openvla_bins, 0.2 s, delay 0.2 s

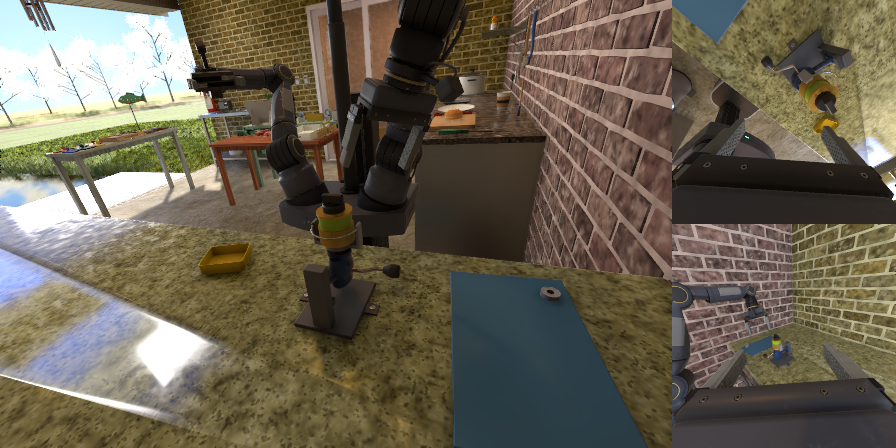R -307 -369 798, 48 42 -77, -88 26 -40, 110. L 71 -110 522, -24 78 57, -90 5 -44, 110. Base. Camera 385, -11 -89 -45

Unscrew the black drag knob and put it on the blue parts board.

128 128 128 128 128 128 255 107 137 119 118 170 129 255 128 128 128
